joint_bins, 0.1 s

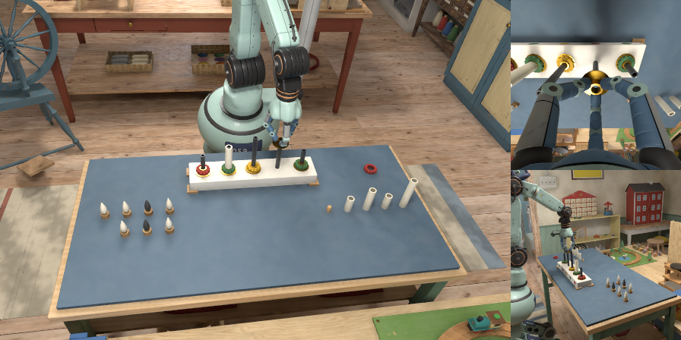R joints -12 -11 124 -3 56 -46, 302 65 170, 0 0 -100, 51 86 1, 16, tips 0 -16 145, 14 8 145, -14 8 145. Torso joints 162. Base. Camera 1191 -202 913, -71 16 -69, 16 99 6

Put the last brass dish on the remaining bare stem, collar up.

128 129 129 128 127 128 3 128 128 128 128 128 128 128 127 128 128 128 128 128
